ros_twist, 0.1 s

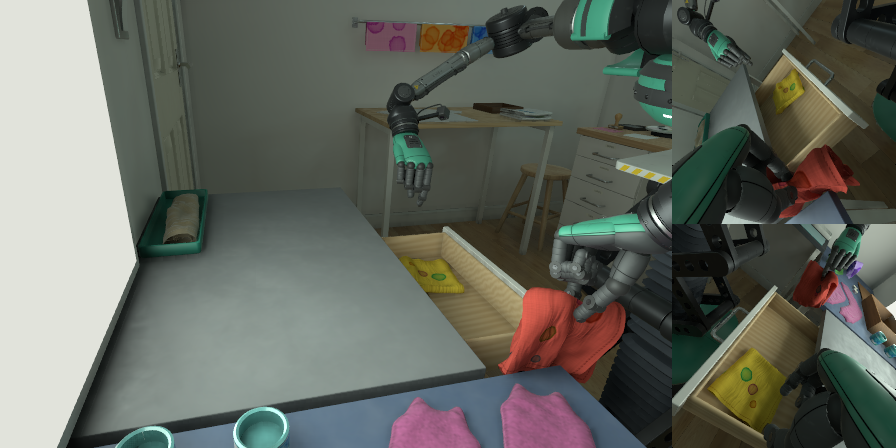R 352 -353 793, 1 0 -100, 1 100 0, 22, tips 15 22 124, 15 73 126, 7 44 74, -10 40 66, -21 39 59. L 348 112 812, 23 0 -97, 1 100 0, 0, tips 15 -38 124, 17 -53 125, 7 -45 63, -10 -43 56, -22 -42 51. Base. Camera 731 447 1089, -22 -89 -39, -97 23 2

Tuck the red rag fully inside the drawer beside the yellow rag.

right_twist: {linear: {x: 0.000, y: 0.000, z: 0.000}, angular: {x: 0.00, y: 0.00, z: 0.00}}
right_gripper: {position: 0.022}
right_thumb: {thumb_x: 0.000, thumb_y: 0.000, thumb_z: 0.000}
right_index: {index_x: 0.000, index_y: 0.000, index_z: 0.000}
right_middle: {middle_x: 0.000, middle_y: 0.000, middle_z: 0.000}
right_ring: {ring_x: 0.000, ring_y: 0.000, ring_z: 0.000}
right_little: {little_x: 0.000, little_y: 0.000, little_z: 0.000}
left_twist: {linear: {x: 0.010, y: 0.008, z: 0.002}, angular: {x: -0.01, y: -0.11, z: 0.01}}
left_gripper: {position: 0.000}
left_thumb: {thumb_x: 0.000, thumb_y: 0.000, thumb_z: 0.000}
left_index: {index_x: 0.000, index_y: 0.000, index_z: 0.000}
left_middle: {middle_x: 0.000, middle_y: 0.000, middle_z: 0.000}
left_ring: {ring_x: 0.000, ring_y: 0.000, ring_z: 0.000}
left_little: {little_x: 0.000, little_y: 0.000, little_z: 0.000}
cmd_vel: {linear: {x: 0.000, y: 0.000}, angular: {z: 0.00}}
